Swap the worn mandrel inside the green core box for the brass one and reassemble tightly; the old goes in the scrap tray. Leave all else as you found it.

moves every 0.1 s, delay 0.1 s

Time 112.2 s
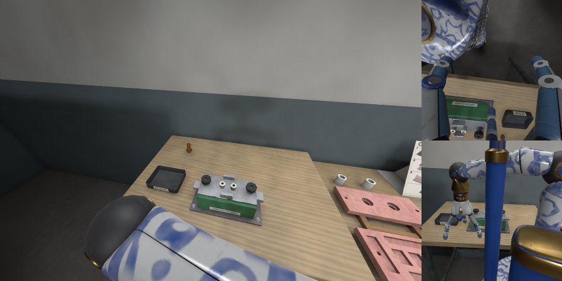C535 R475606269500600501417499556142t500418647i571541647m429541647e547535230 E534535

hold
E491502
E467507
E434514
E402520
E379525
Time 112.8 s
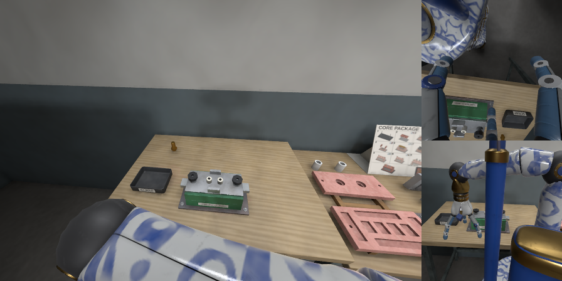C537 R468605265500600501409499541142t500418647i571541647m429541647e545534239 E524537

E370526
E376525
E397521
E431514
hold
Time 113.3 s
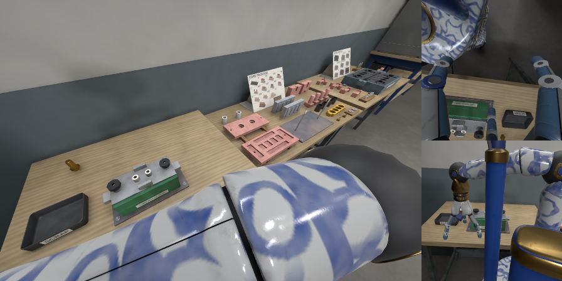C545 R453602240499600500402499478142t500418647i571541647m429541647e530531266 E487545

hold
hold
hold
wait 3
B500502501
B500506504
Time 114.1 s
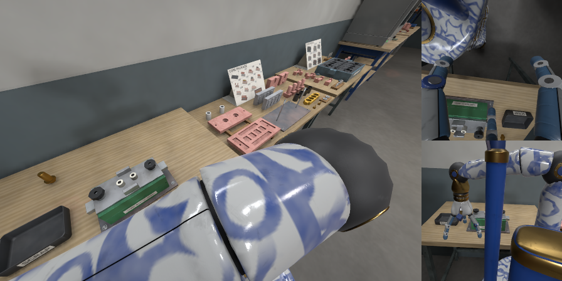C546 R452602237499600500405499470142t500418647i571541647m429541647e527531268 E482546

B499511507
B498516510
B498521514
B498527518
B497531520
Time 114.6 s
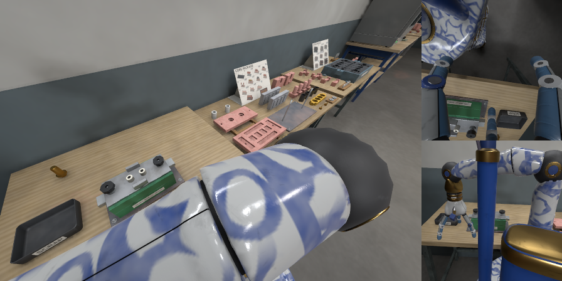C546 R452602237499600500405499470142t500418647i571541647m429541647e525531268 E482546

B496535523
B496538525
B496541527
B496544528
B495545529
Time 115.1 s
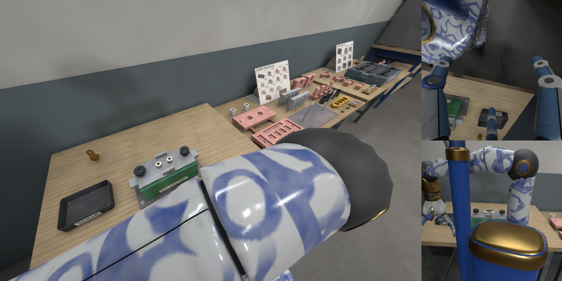C546 R452602237499600500405499470142t500418647i571541647m429541647e524531267 E482546

B495545530
B495545530
B495545529
B496544528
B496543527
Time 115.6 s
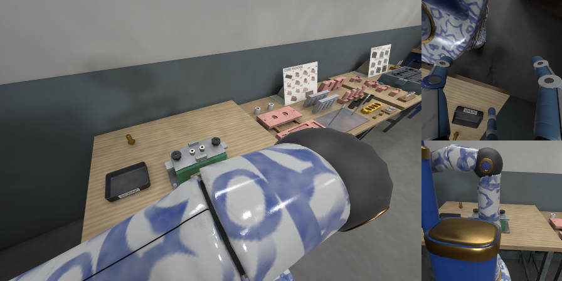C546 R452602237499600500405499470142t500418647i571541647m429541647e527531268 E482546

B496540526
B496536524
B497531521
B498528518
B498523514
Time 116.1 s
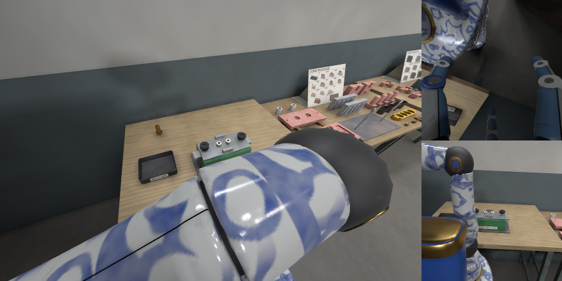C546 R452602237499600500405499470142t500418647i571541647m429541647e525531268 E482546

B498518511
B499512508
B500507505
hold
hold
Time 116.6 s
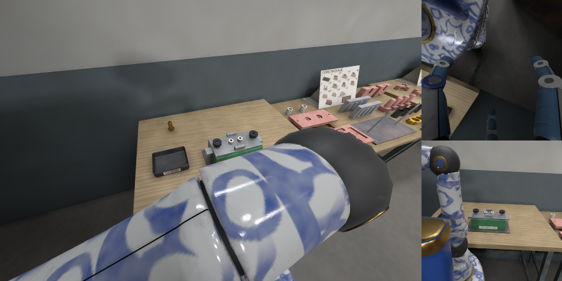C546 R452602237499600500405499470142t500418647i571541647m429541647e527531268 E482546

hold
hold
R505500518t500502500i498499500m502499500
R510500538t500508500i494496500m506496500
R514499551t500512500i490494500m510494500
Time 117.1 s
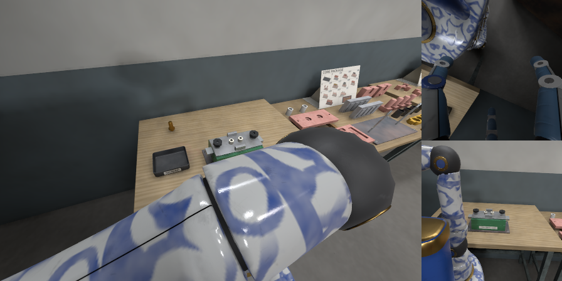C545 R453602240499600500405499470142t500419647i570541647m430541647e529531269 E482546

R515500557t500511500i491495500m509495500
R516500560t500508500i491495500m509495500
R517500561t500505500i491495500m509495500
R519500559t500505500i491495500m509495500e520504506
R521500559t500506500i491495500m509495500e518504506
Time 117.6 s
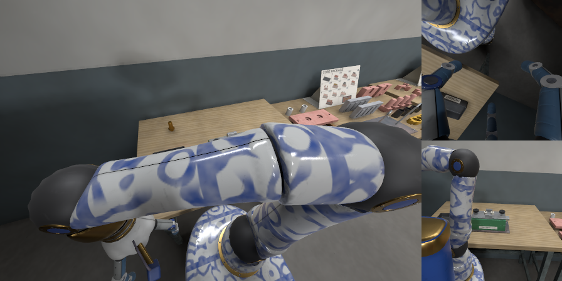C546 R461602270499600499405499470113t500434647i556532647m444532647e543532272 E482546

R523500558t500507500i491495500m509495500e517504503
R526500557t500508500i491495500m509495500e515505501
R529500555t500508500i490494500m510494500e514505500
R531500554t500508500i490494500m510494500e513504500
R534500552t500508500i496498500m504498500e512504500
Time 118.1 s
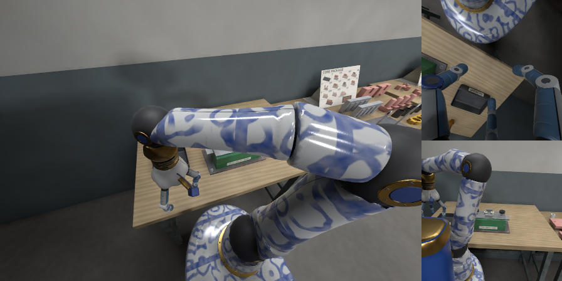C546 R476602302499600499405499470085t500445647i542524647m458524647e552535274 E482546

R537500550t500508500i496498500m504498500e511504500
R540500548t500510500e511504500
R543500547t500506499i489494498m511494498e510503500
R545499545501501500500t500502499i499499499m501499499e509503501
R546500542t500501500e508503502
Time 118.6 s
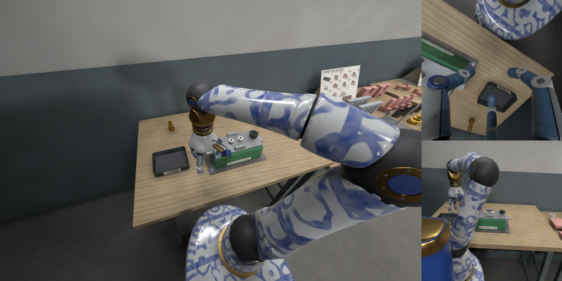C546 R497603329499600499405499470063t500459647i533519647m467519647e559537275 E482546

R548500542502500499500t500501500e506503504
R548500542e504503507
R548500541e503503511
R549500541e505504516
R548499541e508507521
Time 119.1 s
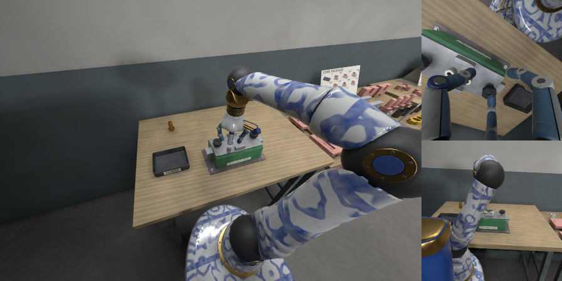C546 R524603351498600499404498471064t500460646i534520646m466520646e562539279 E482546

R547499541
R546500540
R543503537
R531512527
R517520515
